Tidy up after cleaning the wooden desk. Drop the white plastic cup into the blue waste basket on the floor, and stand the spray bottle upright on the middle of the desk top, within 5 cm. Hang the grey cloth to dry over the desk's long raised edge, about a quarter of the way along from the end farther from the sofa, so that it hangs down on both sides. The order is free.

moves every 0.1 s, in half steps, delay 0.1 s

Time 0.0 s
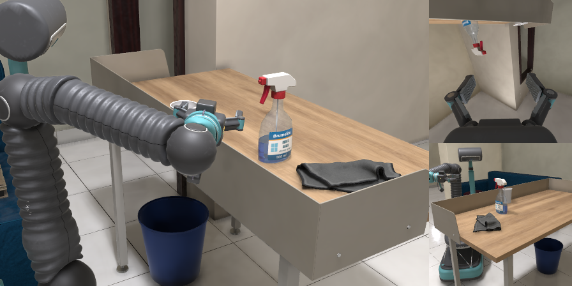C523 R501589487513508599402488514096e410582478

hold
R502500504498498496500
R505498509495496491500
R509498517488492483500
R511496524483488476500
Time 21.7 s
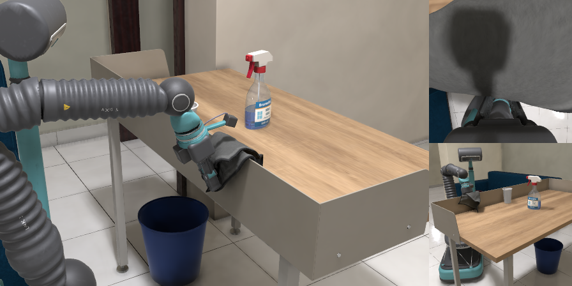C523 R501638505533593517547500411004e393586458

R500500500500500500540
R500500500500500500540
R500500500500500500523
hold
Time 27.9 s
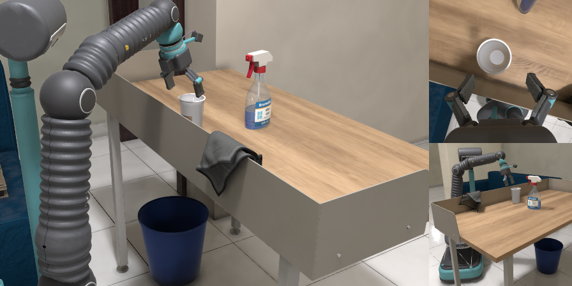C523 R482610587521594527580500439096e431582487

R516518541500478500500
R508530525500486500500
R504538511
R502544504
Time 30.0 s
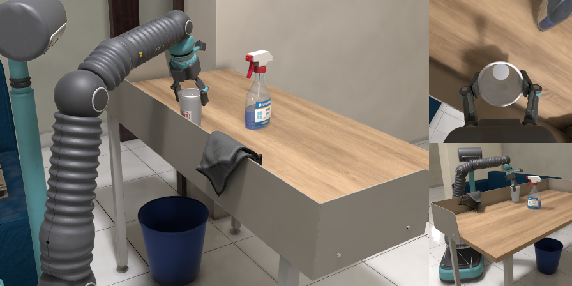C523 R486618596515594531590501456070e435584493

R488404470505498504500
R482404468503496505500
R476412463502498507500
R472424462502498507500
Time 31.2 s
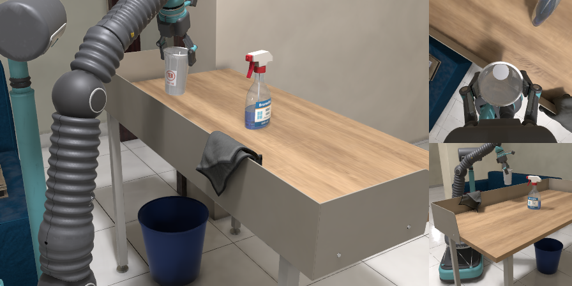C523 R477586582506594535590509458070e434583491

R443508459498498512500
R431534458499498514500
R432562466497498510500
R441584484497500507500
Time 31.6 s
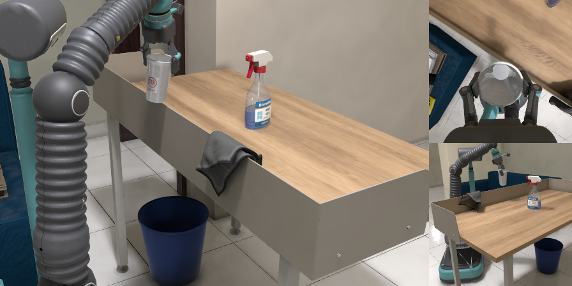C523 R467588575500594534590515459070e428581481

R450598501496502505500
R453598508497502500500
R454598519497502497500
R456596526499502494500
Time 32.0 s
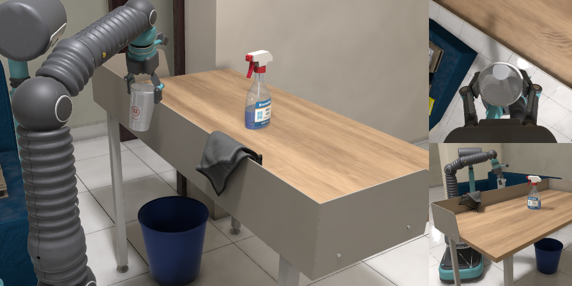C523 R454611574498595531589516458070e423581469

R460598534499502492500
R463594540500504490500
R465594547500504490500
R468594549503504490500
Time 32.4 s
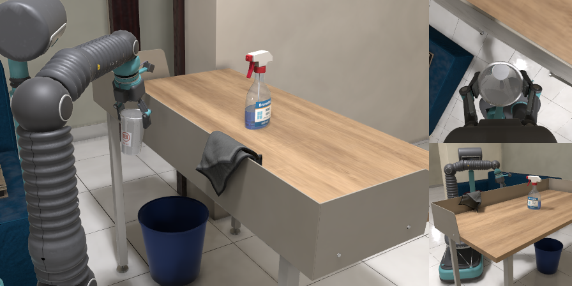C523 R445632582505595531589510455070e423581469

R472594552503502490500
R472592552503502490500
R475592554503502487500
R476592555504504488500
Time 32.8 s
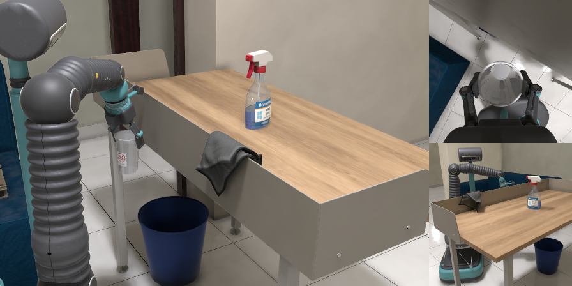C523 R440650591512594532589504454070e424581478

R479592558503504490500
R482592560503502490500
R488592562504502488500
R492590565506502489500
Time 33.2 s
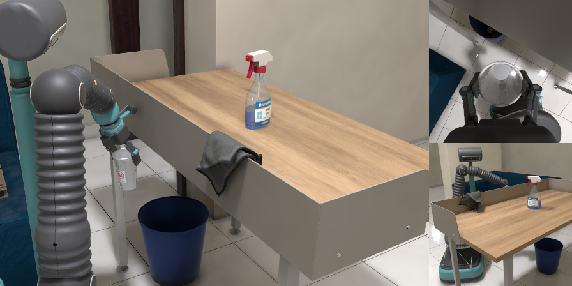C523 R434672605522592533588497452070e423583493

R497588567506502489500
R503586569505500491500
R511586570505500491500
R517584572506502492500
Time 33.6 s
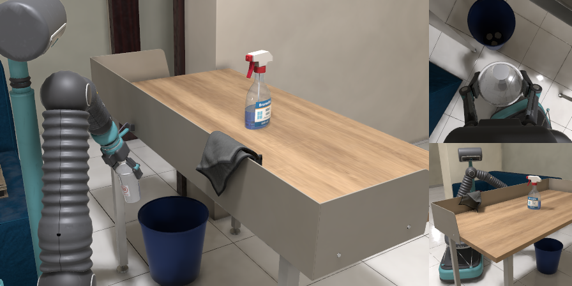C523 R433689618528589536587493451070e421589513

R520582575506502492500
R524580576506502492500
R527580575508500491500
R531578573508500491500
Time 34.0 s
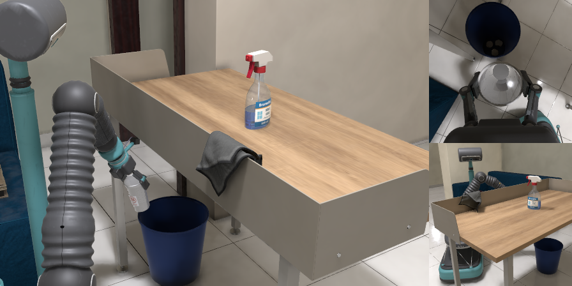C523 R437709635534586539586489450070e421601532

R532578575506500492500
R535578574506502492500
R537578573506500492500
R538578571506500492500
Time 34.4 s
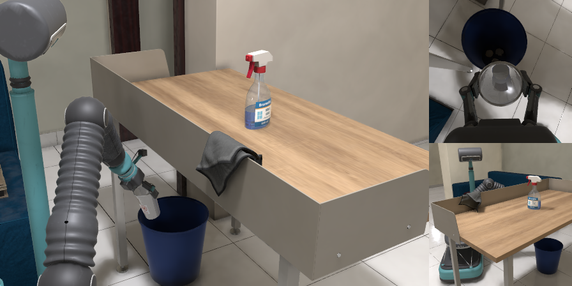C523 R443726651539582542585486449070e422616549

R539578570508500493500
R540576565507500495500
R537566556507500495500
R534556547507500495500
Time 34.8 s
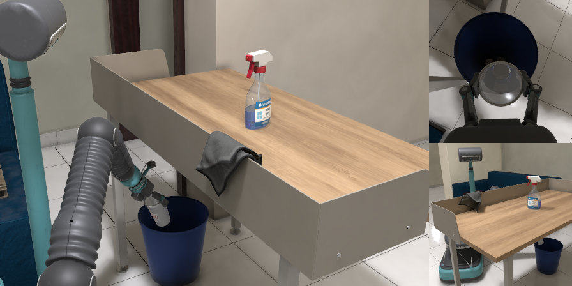C523 R449741663541580545585485449070e424634562

R532552543508500496500
R533550542507500498500
R530542537505500497500
R523532529
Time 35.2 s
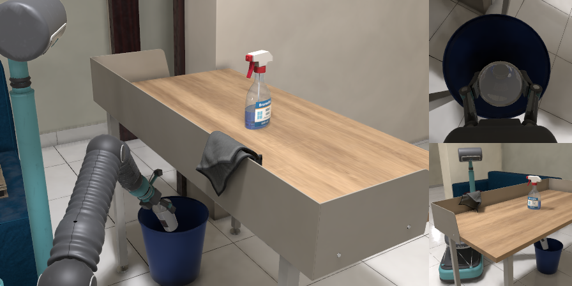C523 R456755674543577548584485448070e427649569

R513516516
R506504505503500500500
hold
hold
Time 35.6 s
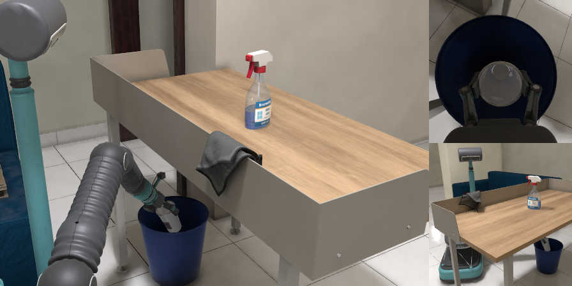C523 R458758676543576549584485448070e428656571

hold
hold
R500498500
R502496501
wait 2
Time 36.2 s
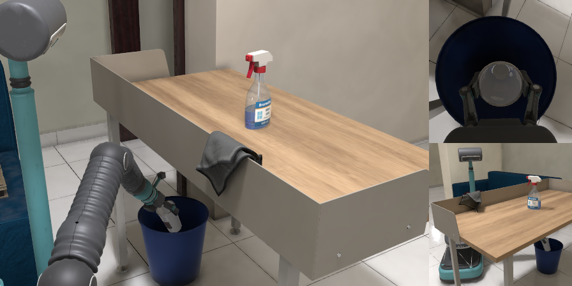C523 R458758677543575549584485448070e429656571

hold
R500500500500500500526
hold
hold
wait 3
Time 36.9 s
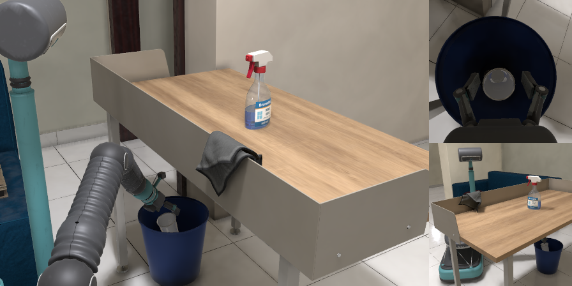C523 R458758677543575549584485448082e429656571

hold
hold
R494492495
R483480489498500499500
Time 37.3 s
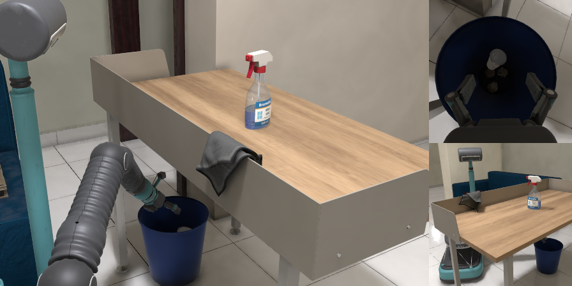C523 R458758677543575549584485448096e429656571

R471462482494502498500
R459446475493504497500
R454430468491504498500
R456422465491504498500
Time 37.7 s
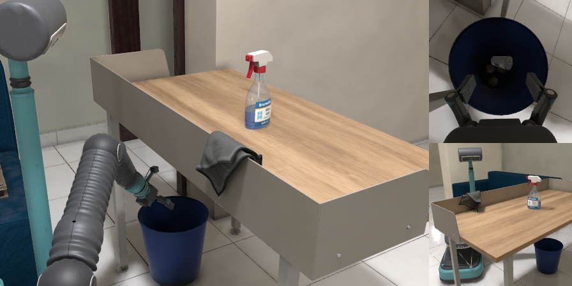C523 R452751673545576547583482448096e425648569

R459416462492504501500
R460414460492504501500
R464416461492504501500
R468422464492504501500
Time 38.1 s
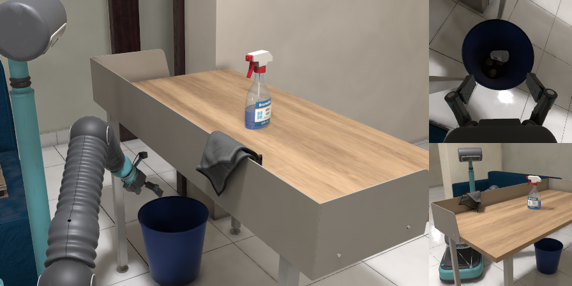C523 R442731664547578541582479447096e420633561

R474434469492502501500
R480452477
R490472487497502500500
hold
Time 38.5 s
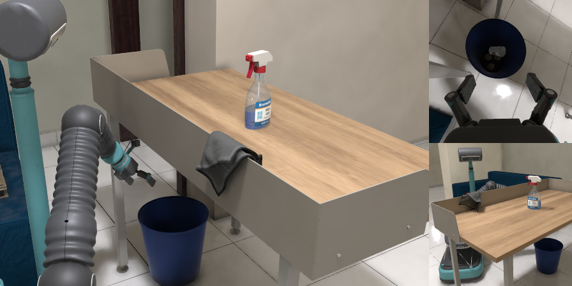C523 R438720658547580537581477447096e417623554

R498498499
hold
hold
hold
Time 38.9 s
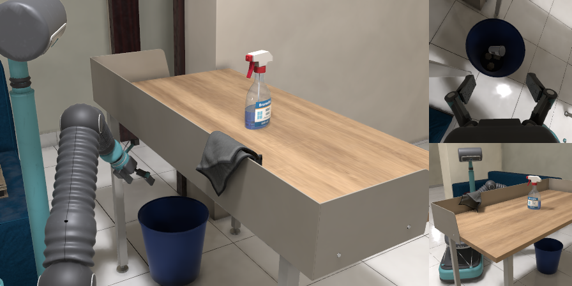C523 R437718658547581536581477446096e417622554

hold
hold
hold
hold
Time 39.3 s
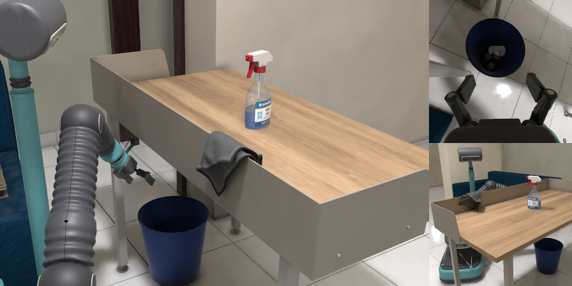C523 R437718658547581536581477446096e417622554

done
